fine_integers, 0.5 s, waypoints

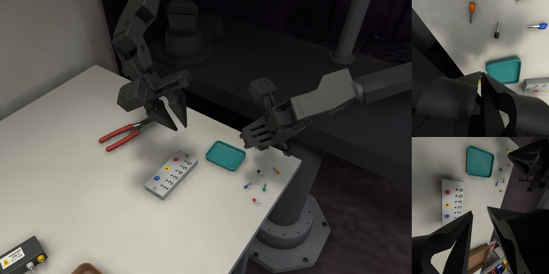R 466 -165 949, -2 53 -85, -43 76 49, 23. L 339 -30 861, -17 -45 -88, 88 -47 7, 3. Camera 846 181 1433, -57 -41 -71, -58 82 -1
46555,-16543,94873,-6471,28488,8291,2346,33881,-3017,86057,23981,14054,-5552,260

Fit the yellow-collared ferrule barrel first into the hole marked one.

45212,-18484,95130,-4345,27086,7711,2376,38264,-6956,88222,20329,14189,-7301,0
